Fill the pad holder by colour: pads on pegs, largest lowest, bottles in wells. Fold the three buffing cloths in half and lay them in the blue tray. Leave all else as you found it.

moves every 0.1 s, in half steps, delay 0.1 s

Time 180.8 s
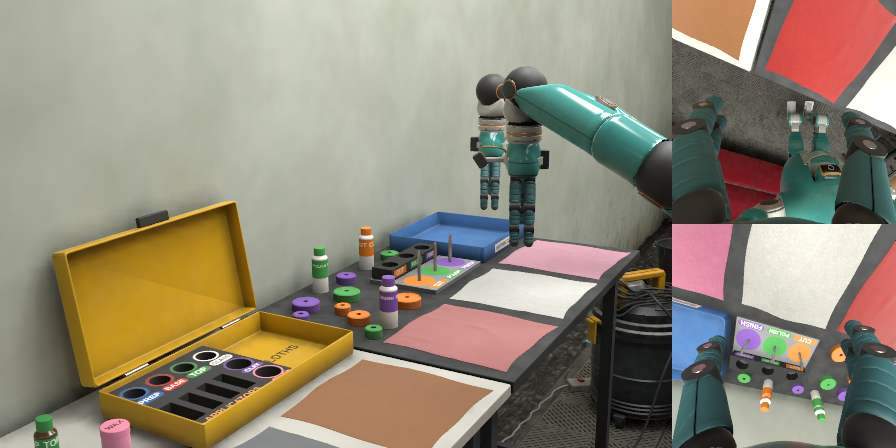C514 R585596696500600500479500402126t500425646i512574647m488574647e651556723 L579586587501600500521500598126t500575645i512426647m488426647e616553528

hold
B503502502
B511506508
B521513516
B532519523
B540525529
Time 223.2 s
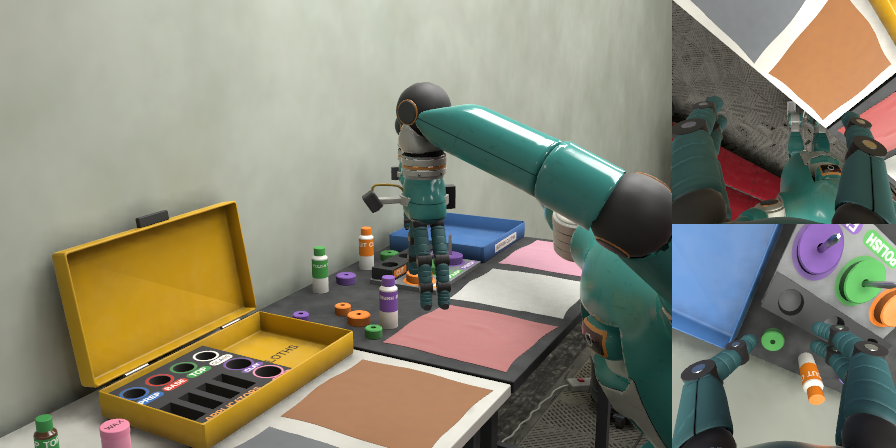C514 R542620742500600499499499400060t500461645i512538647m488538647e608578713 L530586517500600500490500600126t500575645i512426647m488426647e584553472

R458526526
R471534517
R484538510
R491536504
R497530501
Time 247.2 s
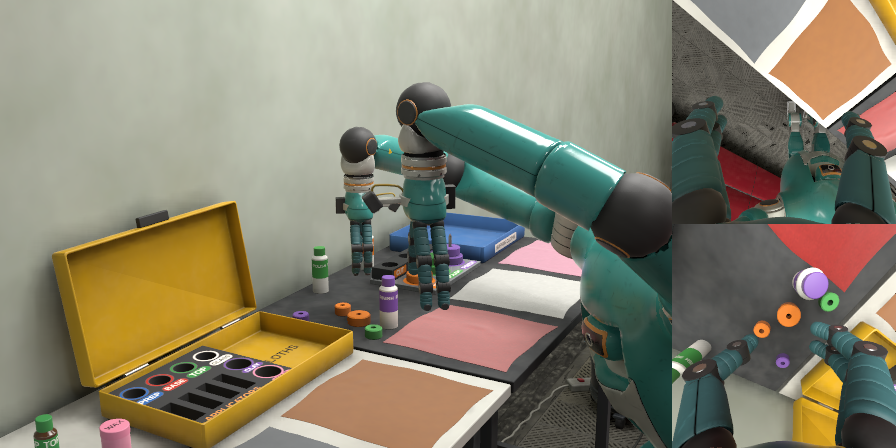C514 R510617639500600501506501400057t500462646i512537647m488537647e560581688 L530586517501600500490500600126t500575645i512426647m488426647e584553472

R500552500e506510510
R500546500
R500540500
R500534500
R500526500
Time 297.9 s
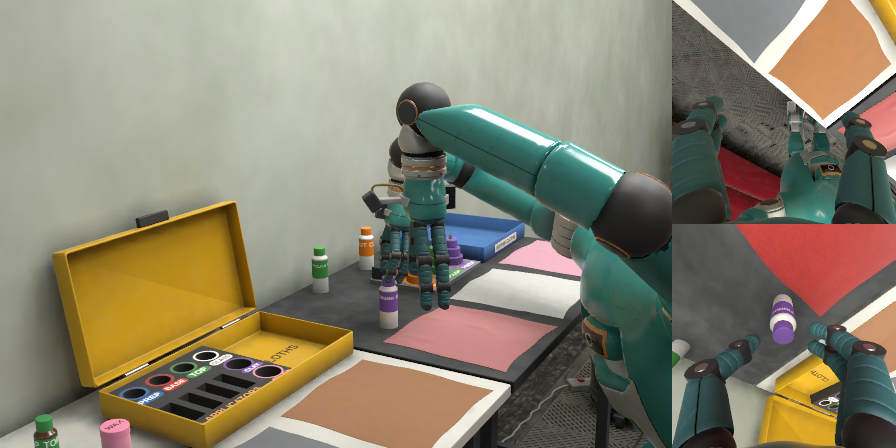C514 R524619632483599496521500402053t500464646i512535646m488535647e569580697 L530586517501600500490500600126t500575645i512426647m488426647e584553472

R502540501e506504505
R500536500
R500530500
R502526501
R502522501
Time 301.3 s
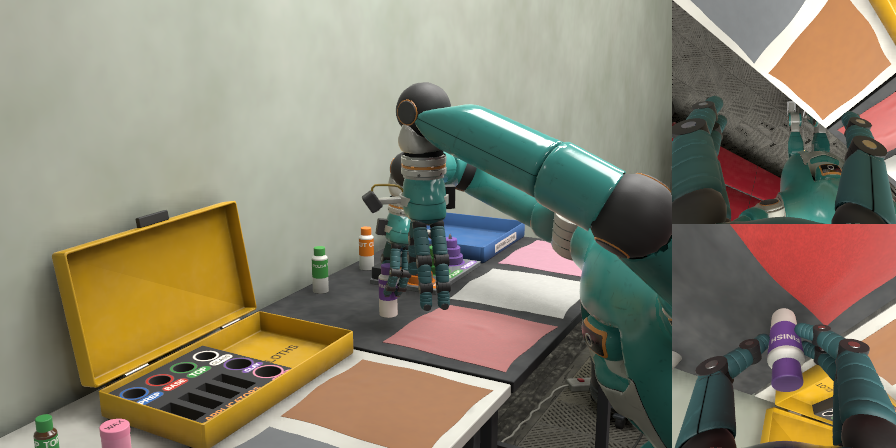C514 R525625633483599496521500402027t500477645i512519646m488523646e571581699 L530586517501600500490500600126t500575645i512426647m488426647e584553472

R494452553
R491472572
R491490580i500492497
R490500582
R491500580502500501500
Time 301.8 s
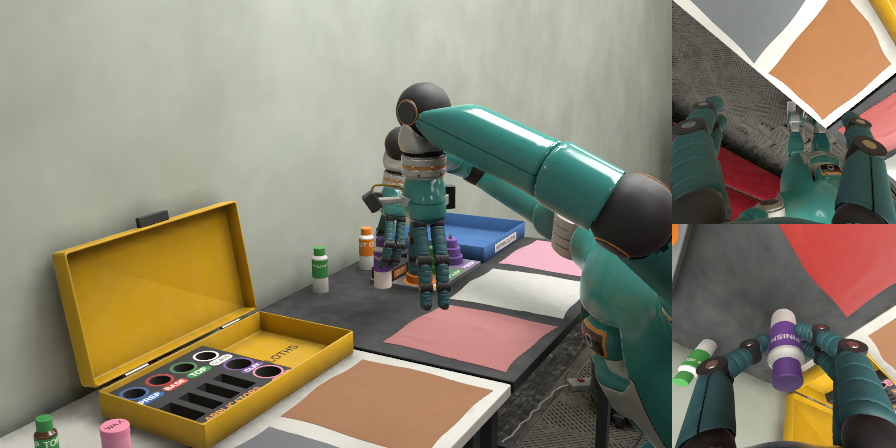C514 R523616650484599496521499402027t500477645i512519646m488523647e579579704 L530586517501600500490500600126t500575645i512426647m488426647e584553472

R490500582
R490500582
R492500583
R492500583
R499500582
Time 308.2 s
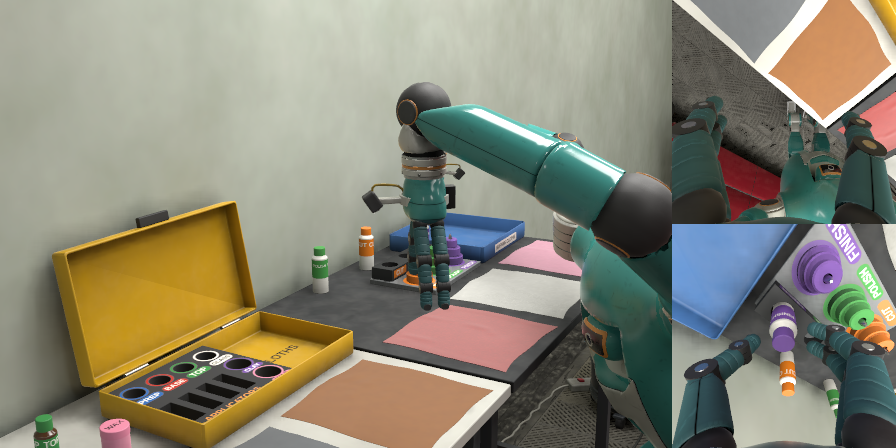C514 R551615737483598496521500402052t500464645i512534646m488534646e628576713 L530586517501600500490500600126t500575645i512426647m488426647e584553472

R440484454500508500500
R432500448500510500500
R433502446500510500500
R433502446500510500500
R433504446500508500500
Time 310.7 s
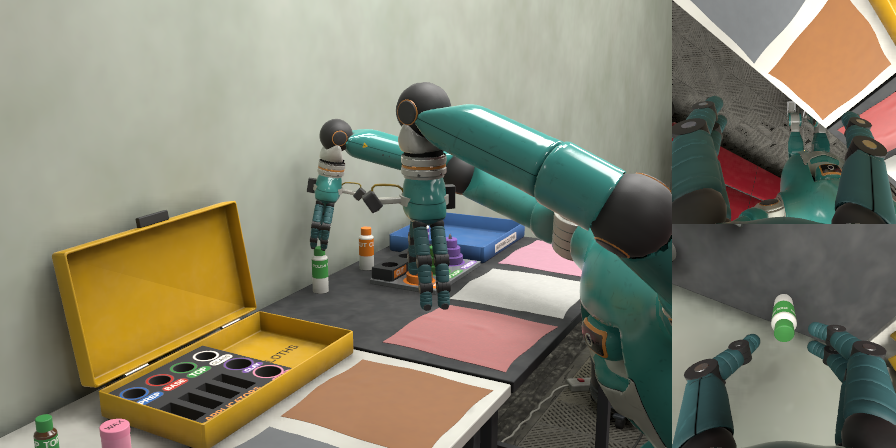C514 R489616688483599501492500400053t500464646i512534646m488534646e569583698 L530586517501600500490500600126t500575645i512426647m488426647e584553472

R500512500
R500526500
R500536500
R500540500
R500542500
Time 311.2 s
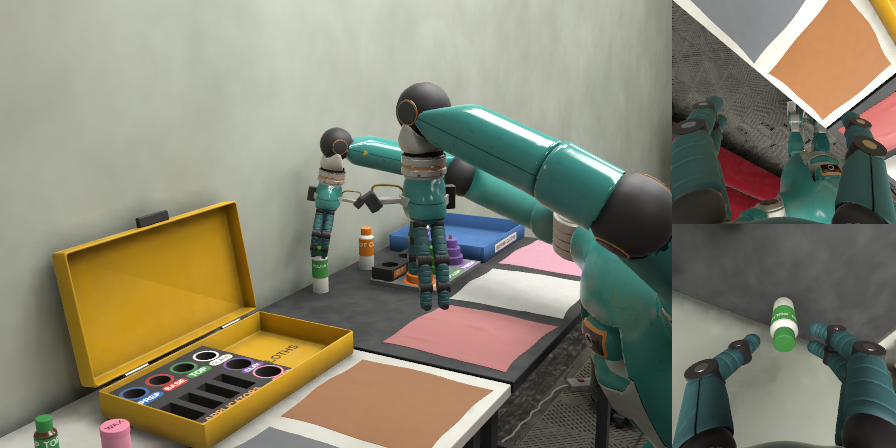C514 R489622688483599501492500400053t500464646i512534646m488534646e570584699 L530586517501600500490500600126t500575645i512426647m488426647e584553472

R500536500
R501530498
R501526498
R500522500
R500516500
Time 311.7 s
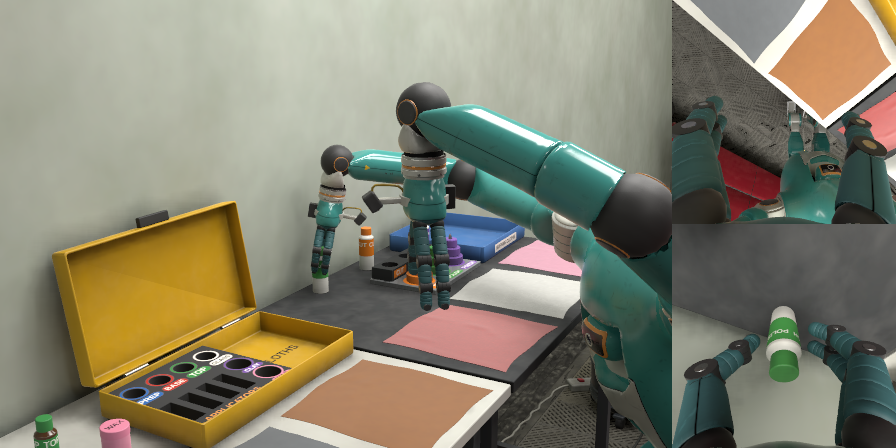C514 R489631688483599501492500400053t500464646i512534646m488534646e571587700 L530586517501600500490500600126t500575645i512426647m488426647e584553472

R500508500
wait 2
Rt500504500i500496500m500496500
Rt500505500m500495500
Rt500505500i500495500
Rt500505500i500496500m500495500
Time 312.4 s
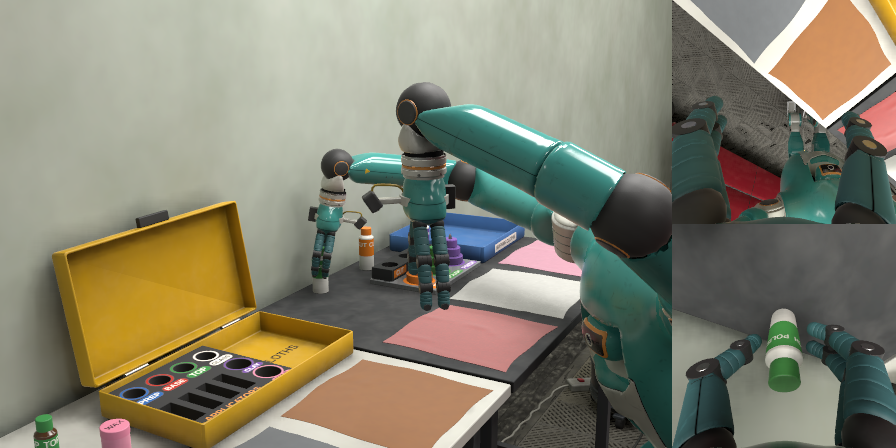C514 R489632688483599501492500400048t500467646i512532646m488532646e571588701 L530586517501600500490500600126t500575645i512426647m488426647e584553472

Rt500505500i500496500m500495500
Rt500505500i500496500m500495500
Rt500505500i500496500m500495500
Rt500505500i500496500m500495500
Rt500502500i500496500m500496500
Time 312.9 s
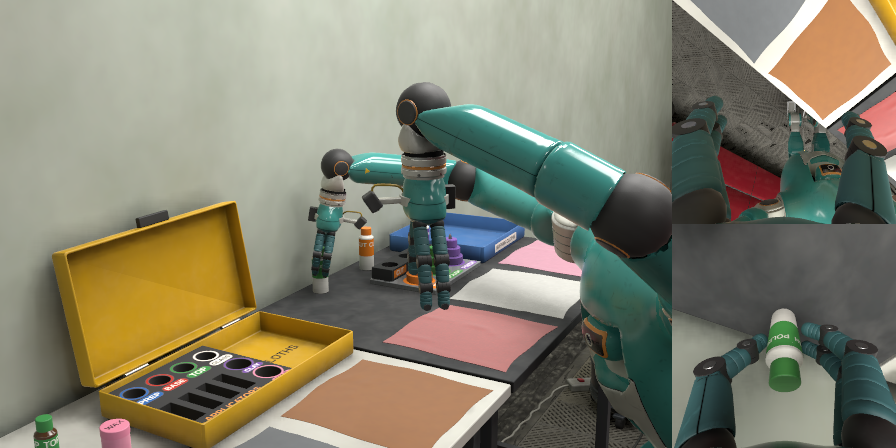C514 R489632688483599501492500400034t500474646i512526646m488525646e572588701 L530586517501600500490500600126t500575645i512426647m488426647e584553472

Rt500500499i500496500m500501500
Ri500496501m500501500
Ri500496501
Ri500495500
Rt500500501i500499500m500499500
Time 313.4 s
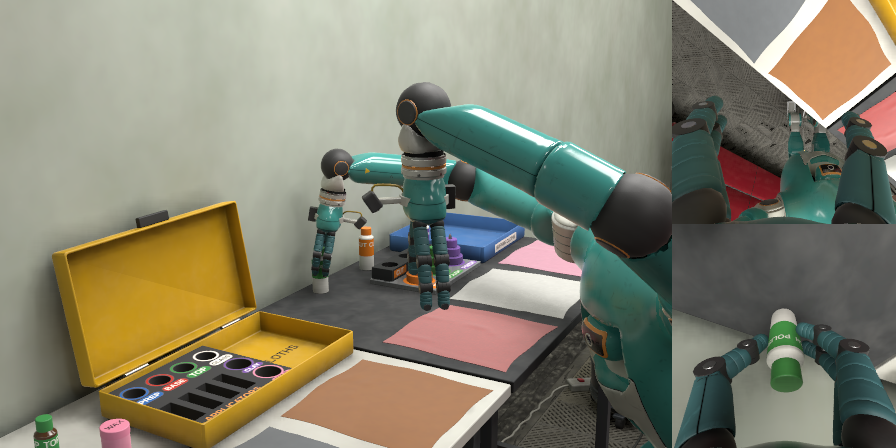C514 R489632688483599501492500400031t500474645i512521647m488525647e572588701 L530586517501600500490500600126t500575645i512426647m488426647e584553472

Rt500504499i500497498m500496499
Rt500507498i500496498m500495498
Rm500496499
Rt500507498i500495499m500496499
Rt500508498i500494499m500495499
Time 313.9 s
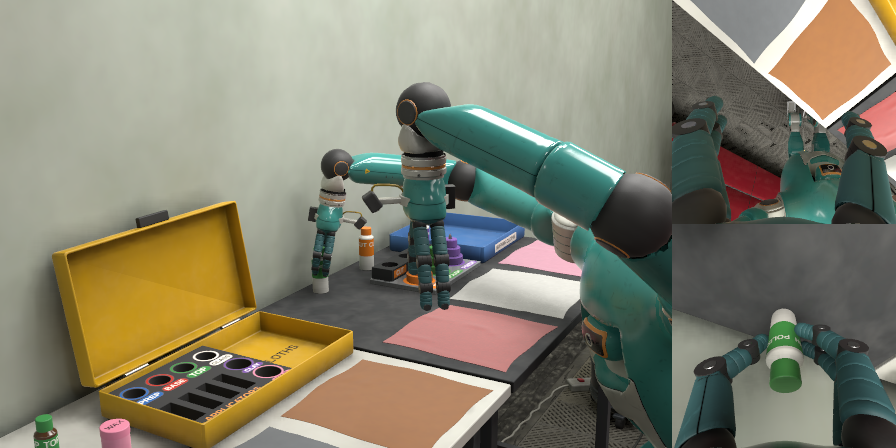C514 R489632688483599501492500400029t500475645i512519646m488523646e571588701 L530586517501600500490500600126t500575645i512426647m488426647e584553472

Rm500494499
Rt500509498i500493498m500493499
R500496500i500492497m500492498
R500484500t500510497
R500468500m500492498
R502450501t500511497i500492498
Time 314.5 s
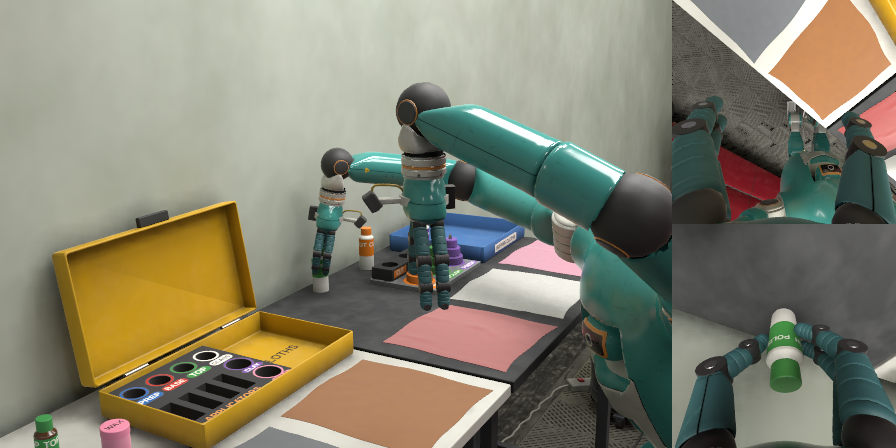C514 R489631688483599501492500400028t500476645i512519646m488523646e571587701 L530586517501600500490500600126t500575645i512426647m488426647e584553472

R510438503m500491498
R531442509500492500500t500513496i500490497m500490497
R553454515500484500500
R571474520500480500500
R579492522500478500500
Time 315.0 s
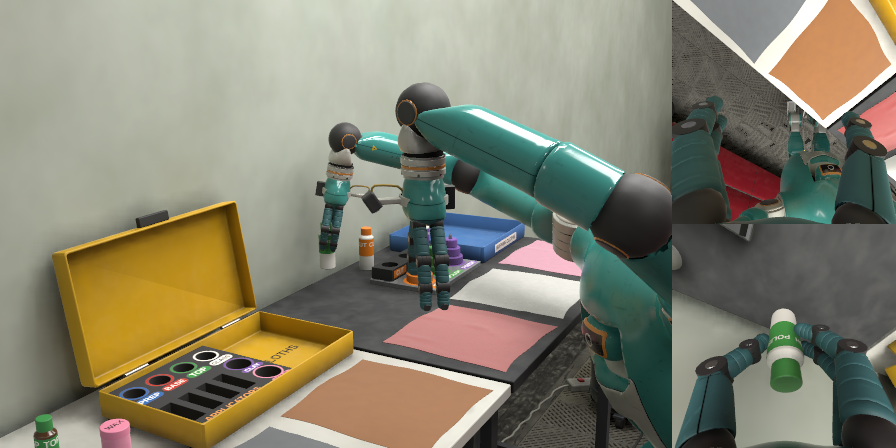C514 R496617690483598500498500400027t500476645i512519647m488523647e575583702 L530586517501600500490500600126t500575645i512426647m488426647e584553472

R582498523500478500500
R581500525501478498500
R579500530499478497500
R575500538498482499500
R567500545500490500500
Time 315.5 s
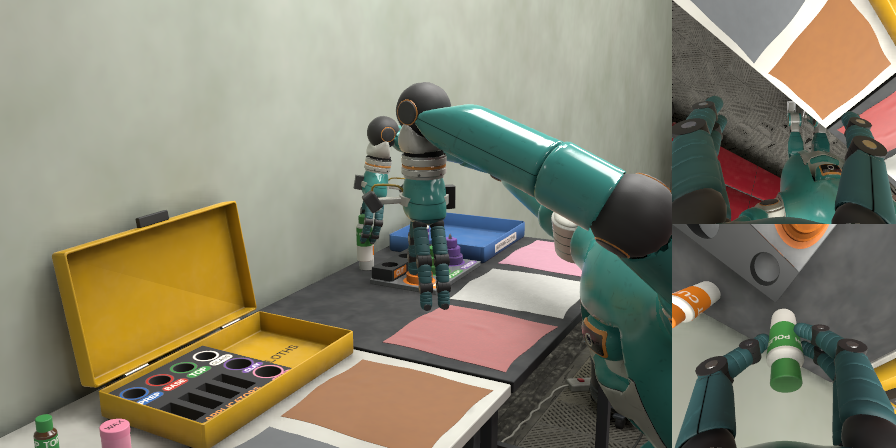C514 R517616697483599497518500402027t500476645i512519647m488523646e598578711 L530586517501600500490500600126t500575645i512426647m488426647e584553472

R558502549500496500500e563490507
R548502551
R542500550
R538500548
R532500543
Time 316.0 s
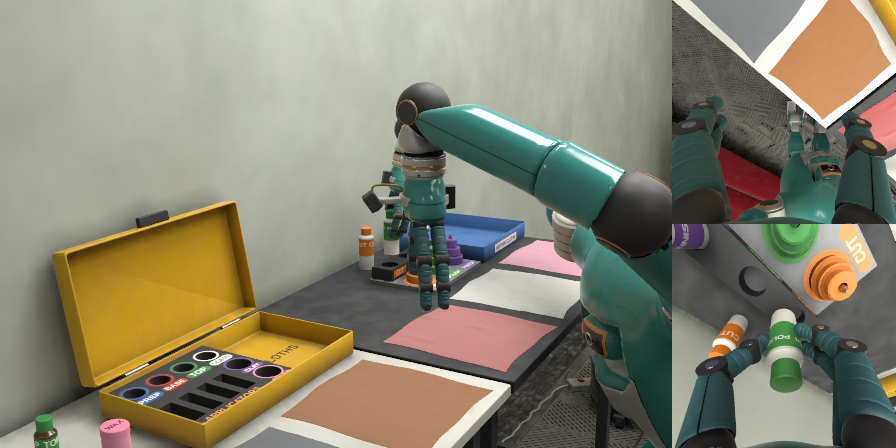C514 R532617710483598496523500403027t500476645i512519647m488523646e615575713 L530586517501600500490500600126t500575645i512426647m488426647e584553472

R529500537
R526502533
R521506526
R515512519
R506516510
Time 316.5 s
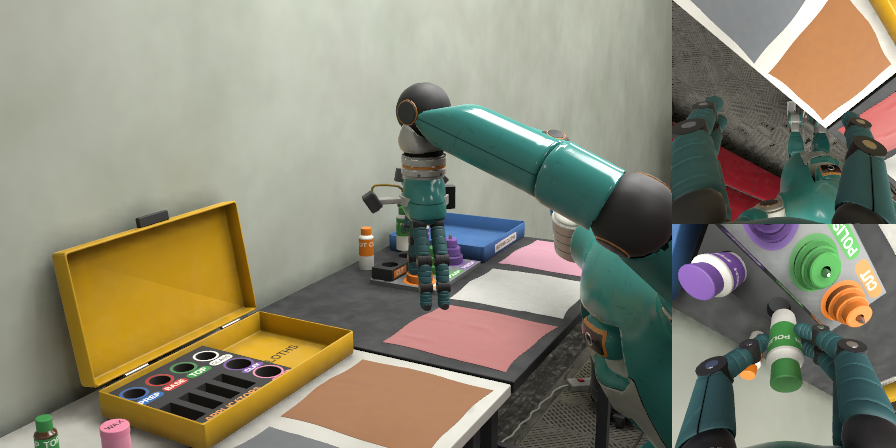C514 R540618720483598496523500403027t500476645i512519647m488523646e622574712 L530586517501600500490500600126t500575645i512426647m488426647e584553472

R503514504
R502508501
R500502500
hold
hold
R500504500
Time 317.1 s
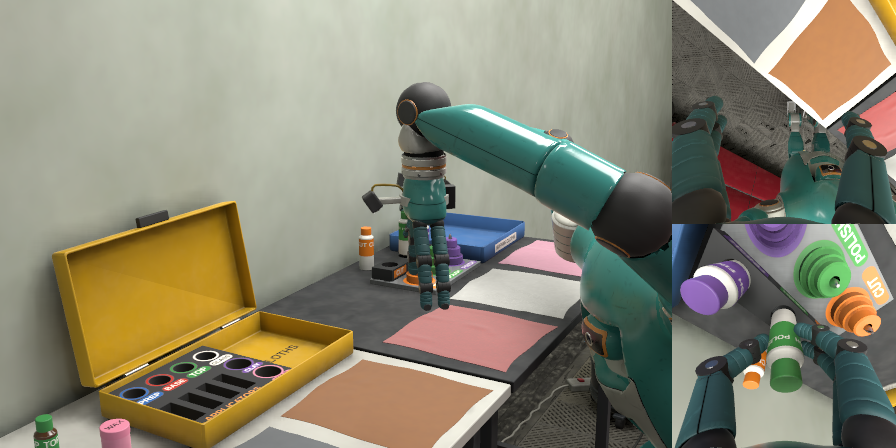C514 R541620721483598496523500403027t500476645i512519647m488523646e623574712 L530586517501600500490500600126t500575645i512426647m488426647e584553472

R502506501
R502510501
R500510500
R500510500
R500512500
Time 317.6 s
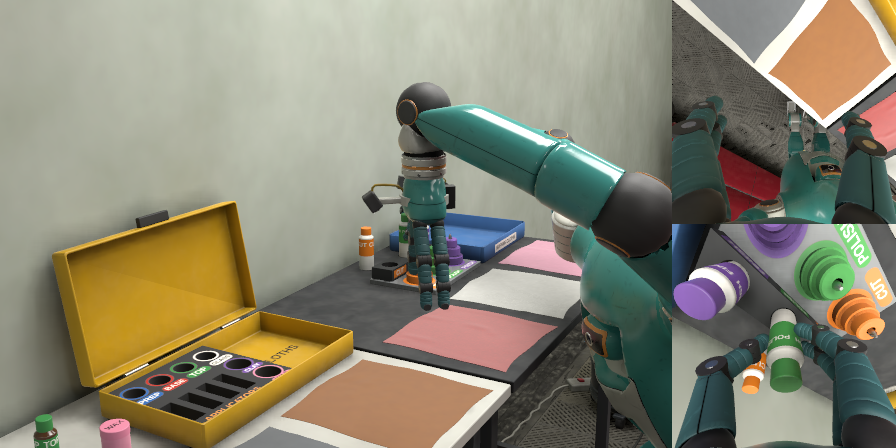C514 R541622721483598496523500403027t500476645i512519647m488523646e624574712 L530586517501600500490500600126t500575645i512426647m488426647e584553472

R500516500
R500518500
R500518500
R500518500e501508503
R500514500
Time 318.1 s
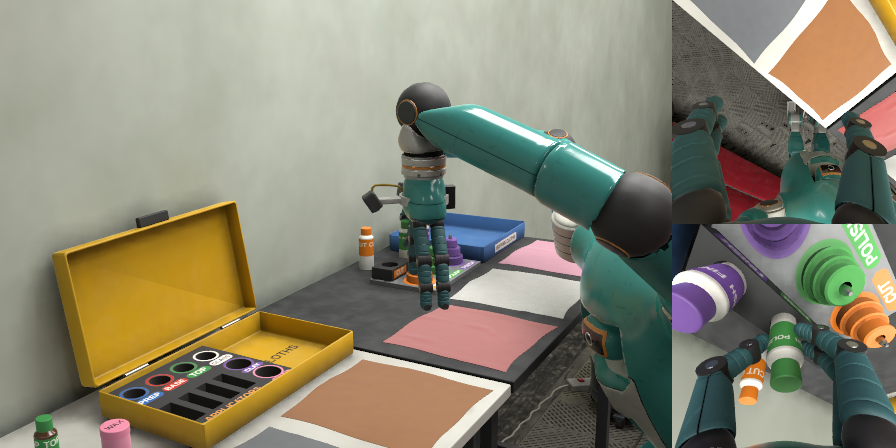C514 R541627721483598496523500403027t500476645i512519647m488523646e624574712 L530586517501600500490500600126t500575645i512426647m488426647e584553472

R500510500
R500506500
hold
hold
Rt500510497i500493498m500493498
Rt500503499i500498499m500497499
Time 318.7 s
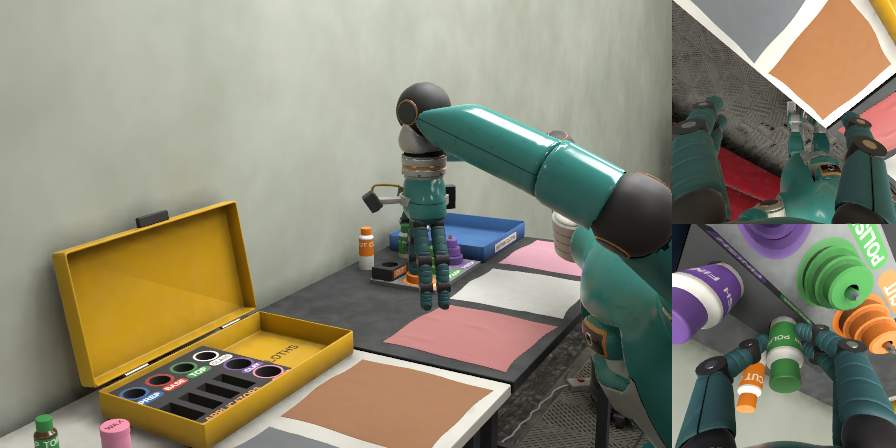C514 R541629721483598496523500403028t500476645i512519646m488523646e624575713 L530586517501600500490500600126t500575645i512426647m488426647e584553472

Rt500499500i500501500m500501500
Rt500498500i500502500m500502500
Rt500497500i500503500m500503500
Rt500496500i500504500m500504500
Rt500491500i500512500m500508500
Rt500494500
Rm500505500
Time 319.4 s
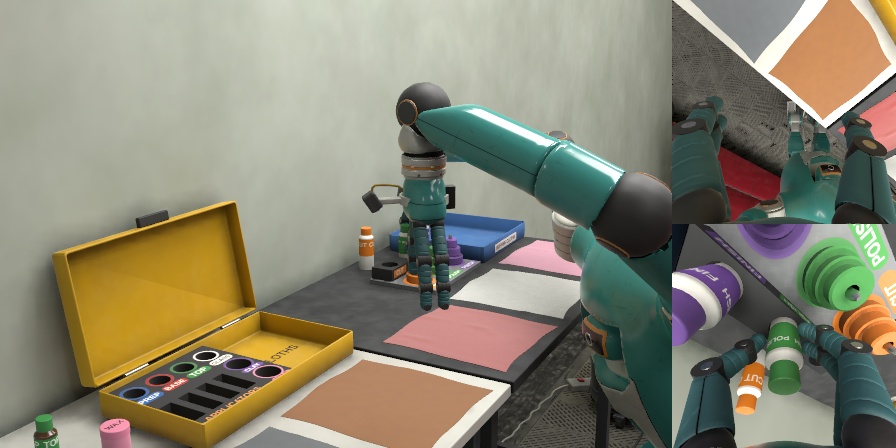C514 R541629721483598496523500403039t500470645i512525647m488528646e624575713 L530586517501600500490500600126t500575645i512426647m488426647e584553472

hold
hold
hold
R500486500
R500470500
R500454500
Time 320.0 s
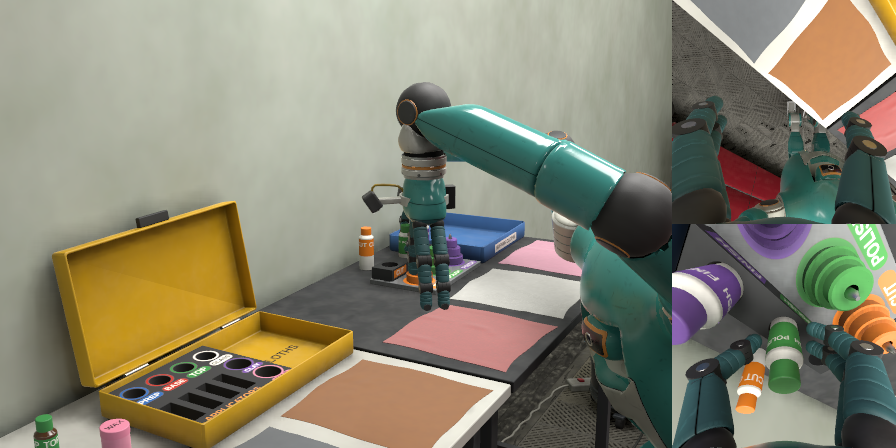C514 R541628721483598496523500403049t500466645i512533647m488533646e624575713 L530586517501600500490500600126t500575645i512426647m488426647e584553472

R500446500
R497438501
R491440504t500497500i500502500m500502500
R472456511500508500500
R452476516500518500500t500498500i500502500m500502500
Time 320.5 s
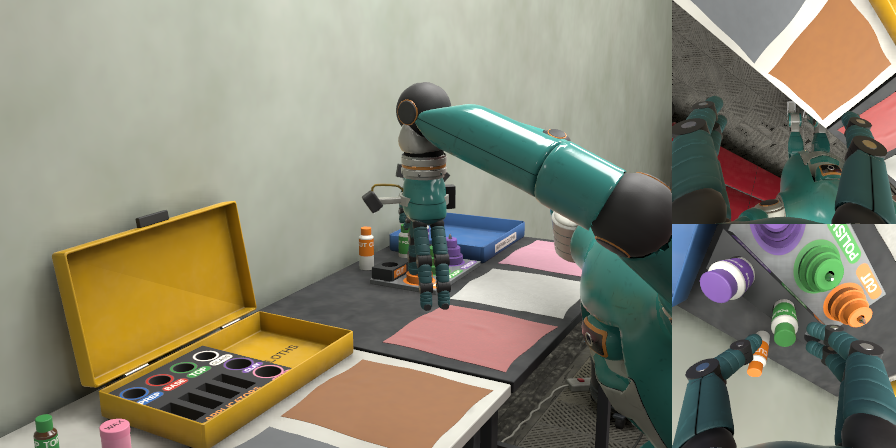C514 R540614722483598496523500403050t500466645i512533647m488533646e621574712 L530586517501600500490500600126t500575645i512426647m488426647e584553472

R443492521501522498500
R442502522501520498500
R445506520500518500500
R449504517501518503500
R457504514502516501500
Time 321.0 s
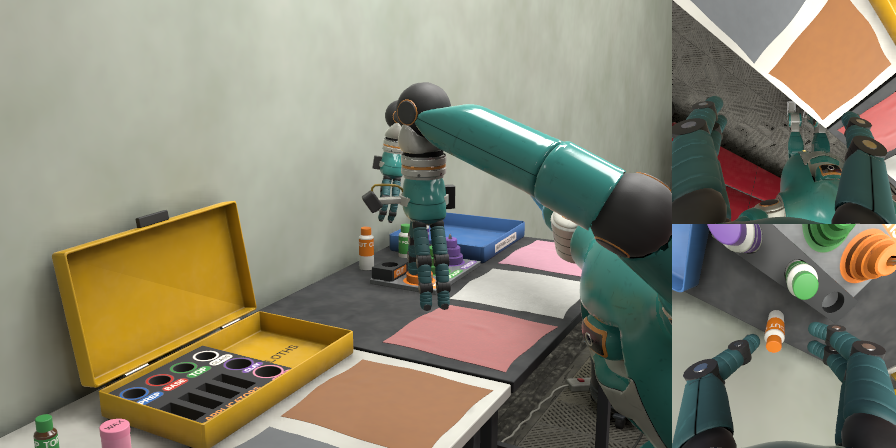C514 R526611727483599498506499400053t500464645i512535647m488535646e605576712 L530586517501600500490500600126t500575645i512426647m488426647e584553472

R467508512500514500500
R475514510500510500500
R483518507502504501500
R491520504
R497516501
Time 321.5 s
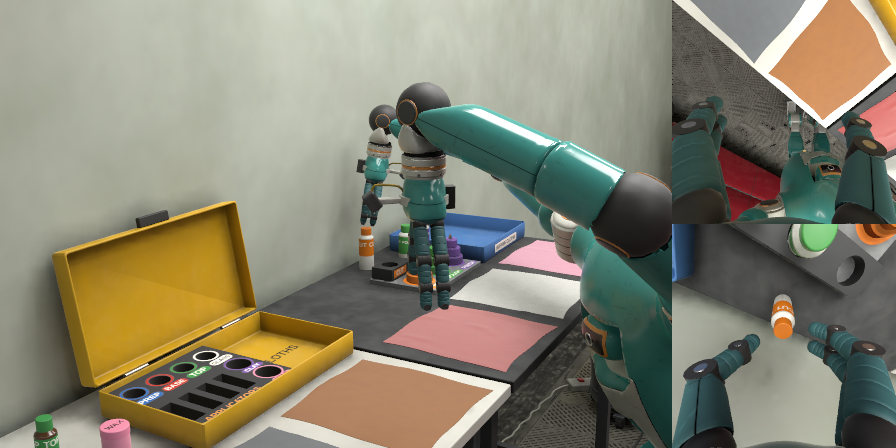C514 R517614730483599501495500400053t500464645i512535647m488535646e596579711 L530586517501600500490500600126t500575645i512426647m488426647e584553472

R500510500
hold
hold
hold
R500512500
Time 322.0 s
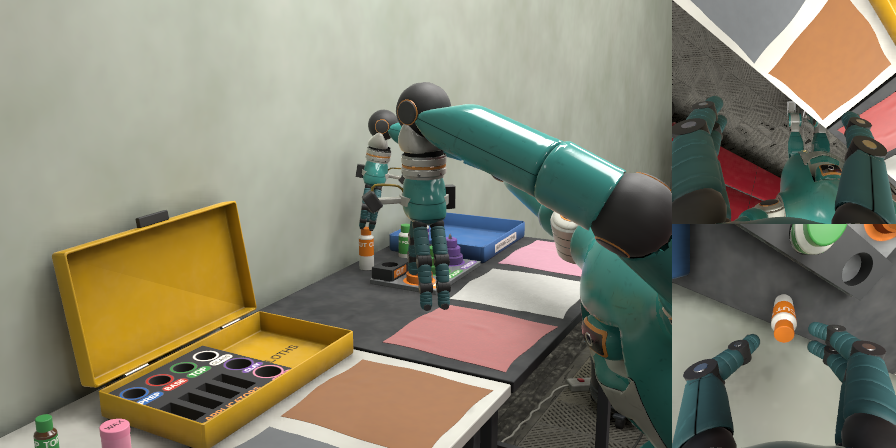C514 R517616730483599501495500400053t500464645i512535647m488535646e596579711 L530586517501600500490500600126t500575645i512426647m488426647e584553472

R500524500
R500536500
R500542500
R500540500
R500536500
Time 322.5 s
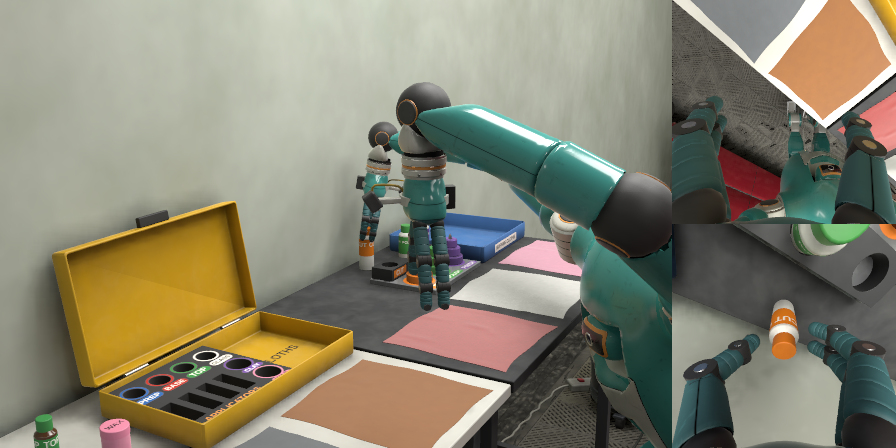C514 R517624730483599501495500400053t500464645i512535647m488535646e598579711 L530586517501600500490500600126t500575645i512426647m488426647e584553472

R500532500
R500526500
R500520500
R500516500
hold
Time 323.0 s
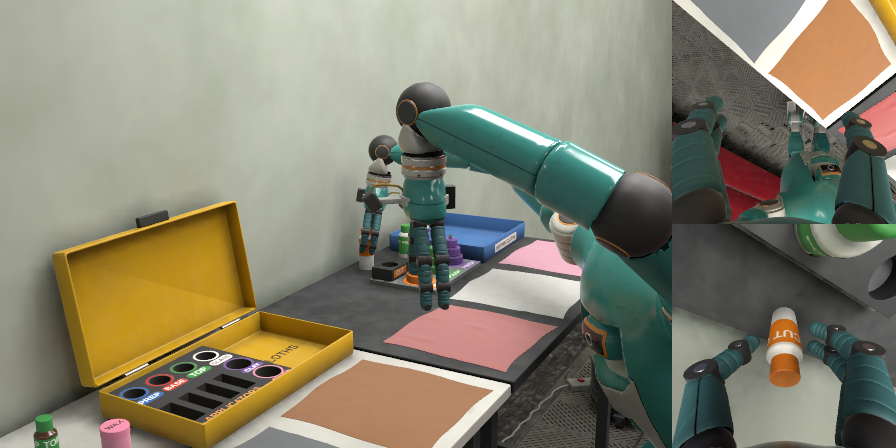C514 R517632730483599501495500400053t500464645i512535647m488535646e599579712 L530586517501600500490500600126t500575645i512426647m488426647e584553472

R500502500
hold
Rt500505500i500495500m500495500
hold
Rt500505500i500495500m500495500
Rt500505500i500495500m500495500
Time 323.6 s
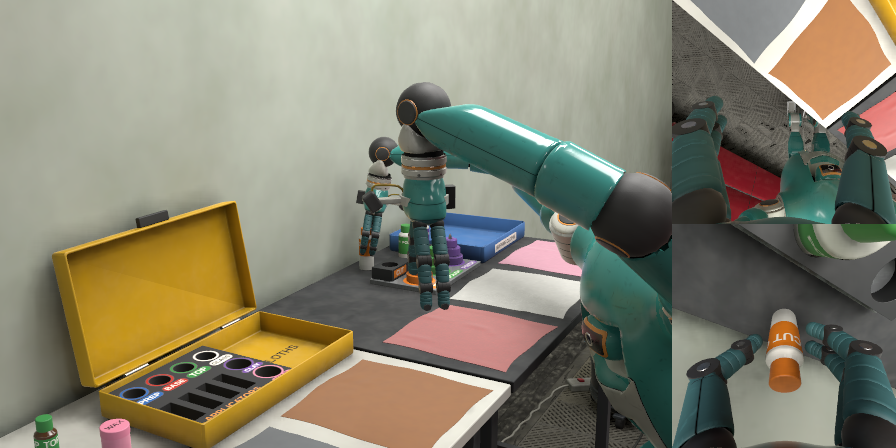C514 R517632730483599501495500400046t500468645i512531647m488531646e599579712 L530586517501600500490500600126t500575645i512426647m488426647e584553472

Rt500505500i500495500m500495500
Rt500505500i500495500m500495500
Rt500505500i500495500m500495500
Rt500505500i500495500m500495500
Rt500502500i500495500m500495500
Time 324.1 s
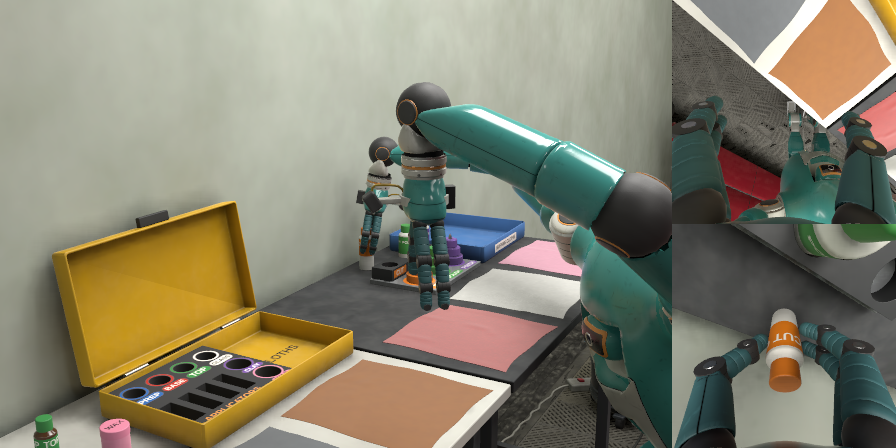C514 R517632730483599501495500400032t500475646i512524647m488524646e599579712 L530586517501600500490500600126t500575645i512426647m488426647e584553472

Rt500499500i500495500m500501500
Ri500495500m500501500
Rt500502500i500499500m500498500
Rt500508498i500497499m500494499
Rt500512497i500494498m500491498
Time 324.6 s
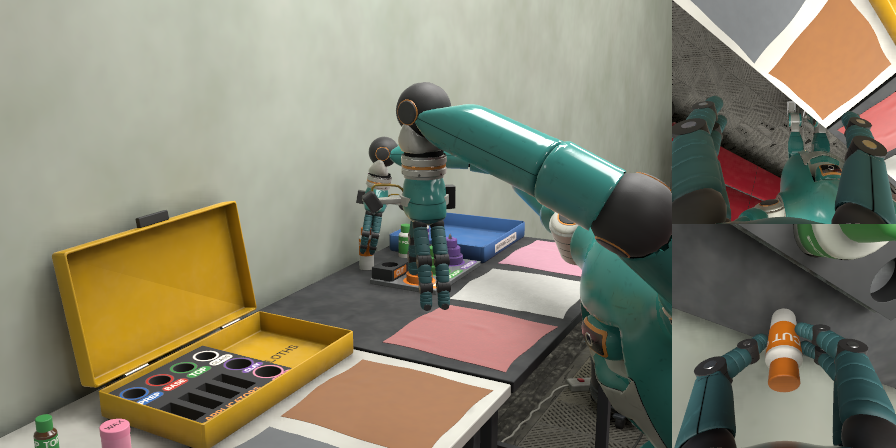C514 R517632730483599501495500400030t500474646i512520647m488524647e599579712 L530586517501600500490500600126t500575645i512426647m488426647e584553472

Rt500509497i500495498m500493498
Rt500509497i500494498m500492498
Rt500509497
Ri500493498
Rt500510497
R500492500
R500478500m500491498
R501462498i500492497m500491497
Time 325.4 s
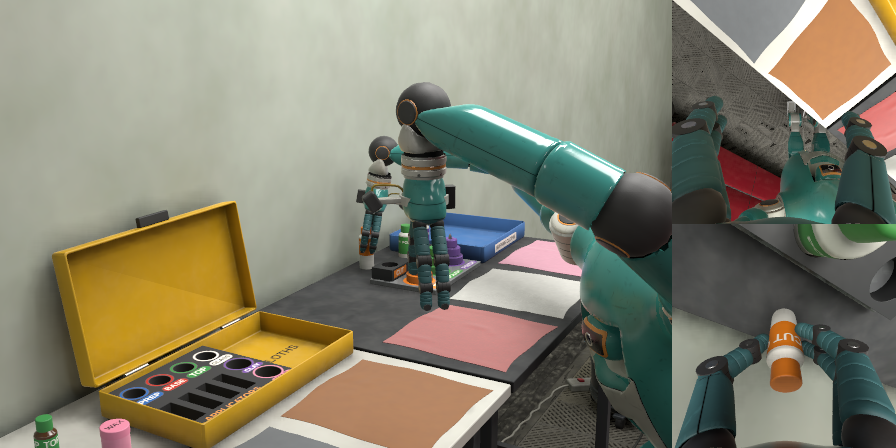C514 R517631730483599501495500400028t500476645i512520647m488523647e599579712 L530586517501600500490500600126t500575645i512426647m488426647e584553472

R502450496t500511496
R506444487500498500500t500512496m500490497
R513446470500494500500t500513496i500491497m500490497
R522458455500488500500
R527478446500484500500e529494505
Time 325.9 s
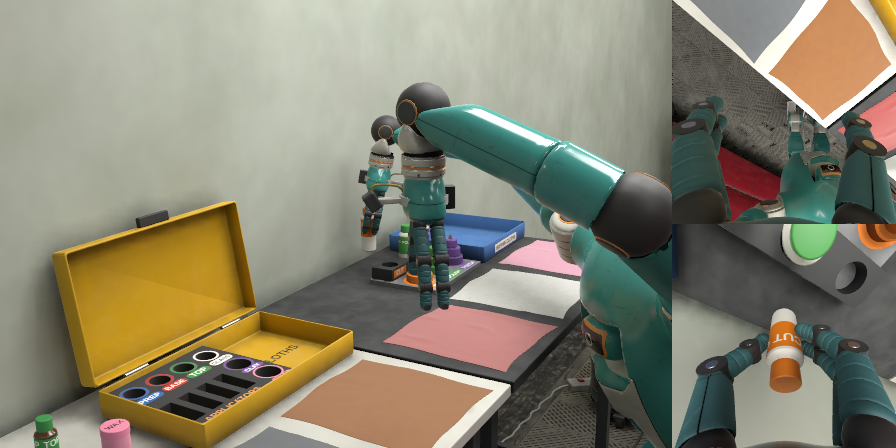C514 R519618725483598500498500400027t500477645i512519646m488523647e600578712 L530586517501600500490500600126t500575645i512426647m488426647e584553472

R528494445500484500500e531494505
R525500445498484499500e528494503
R524502452498486499500
R520500456500488500500
R519500462500490500500
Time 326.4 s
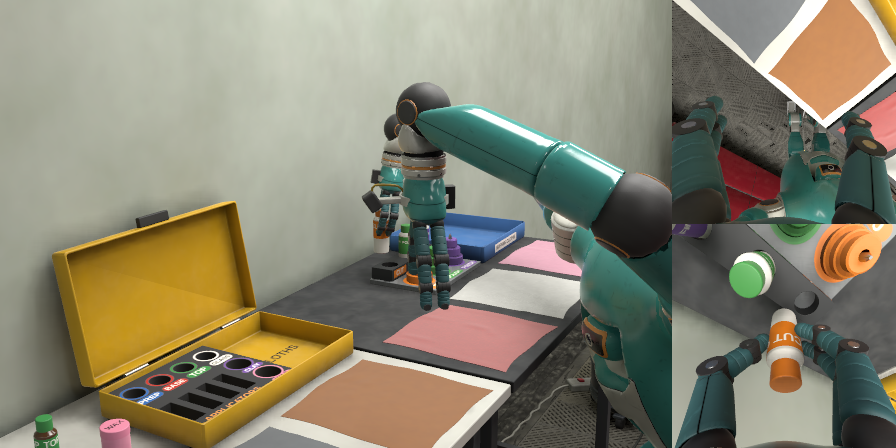C514 R526617711483598498512500401027t500477645i512519646m488523647e608576712 L530586517501600500490500600126t500575645i512426647m488426647e584553472

R516500468498490499500
R513504475498492499500
R508512479
R506516487500498500500
R503516495
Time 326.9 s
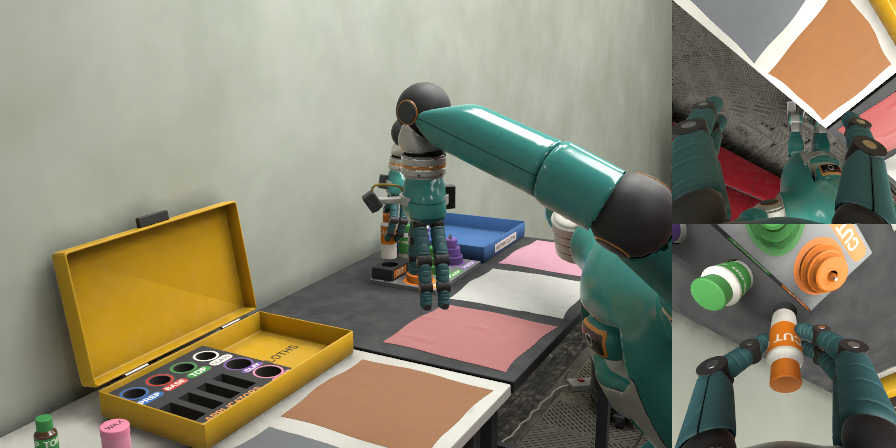C514 R529619704483599497519500402027t500477645i512519646m488523647e612575712 L530586517501600500490500600126t500575645i512426647m488426647e584553472

R500510500
hold
hold
R500500500
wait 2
R502502501
R502506501
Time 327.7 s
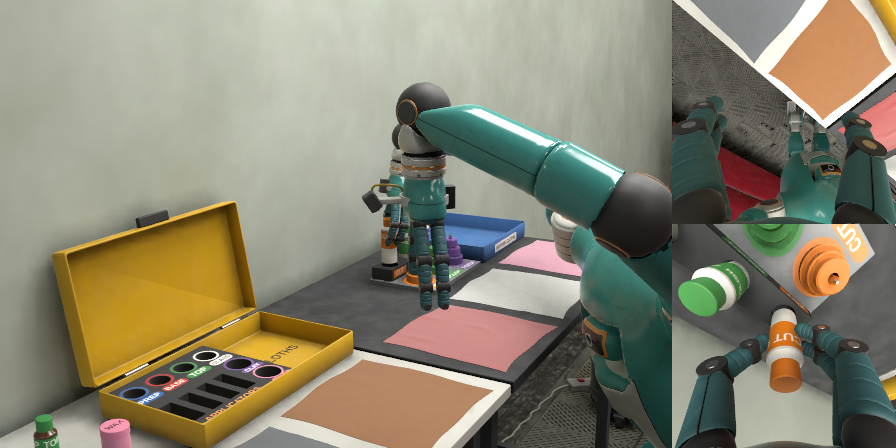C514 R529620704483599497519500402027t500477645i512519646m488523647e613575712 L530586517501600500490500600126t500575645i512426647m488426647e584553472

R502510501
R502512501
R500510500
R500510500
R500514500
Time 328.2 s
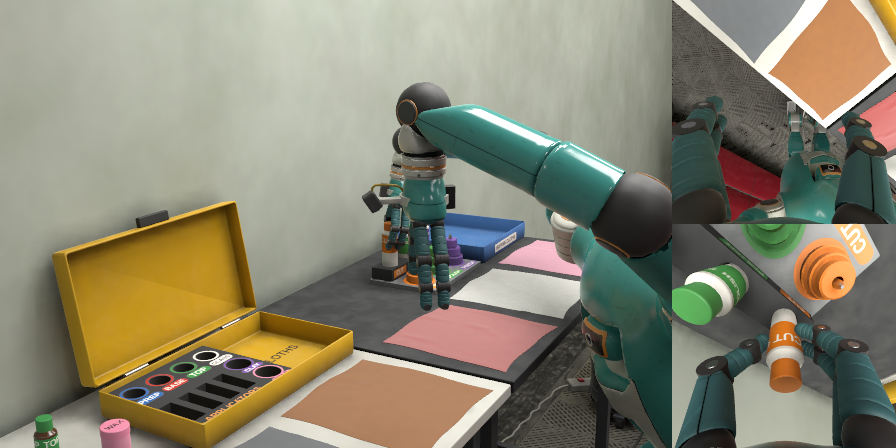C514 R530623704483599497519500402027t500477645i512519646m488523647e613574712 L530586517501600500490500600126t500575645i512426647m488426647e584553472

R500518500
R500520500
R500518500
R501514498
R501512498
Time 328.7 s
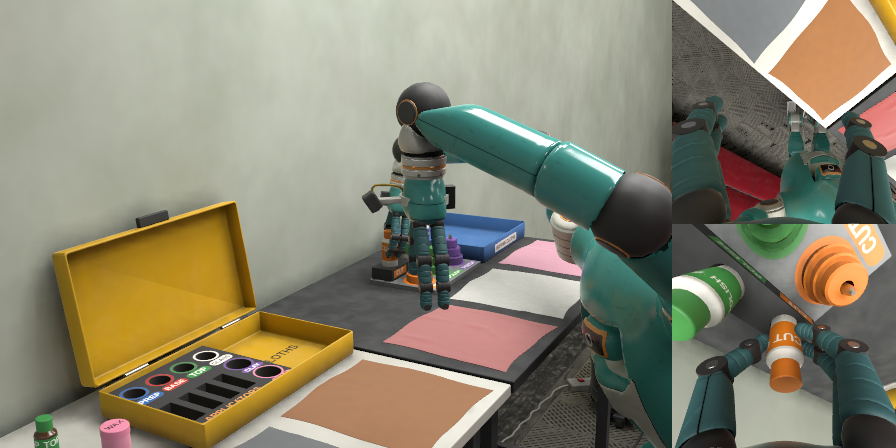C514 R530628704483599497519500402027t500477645i512519646m488523647e614574712 L530586517501600500490500600126t500575645i512426647m488426647e584553472

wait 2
Rt500509497i500494498m500492498
Rt500503499i500498499m500497499
Rt500499500i500501500m500501500
Rt500498500i500502500m500502500
Rt500497500i500503500m500503500
Rt500496500i500504500m500504500
Rt500491500i500511500m500509500
Rt500493500m500507500
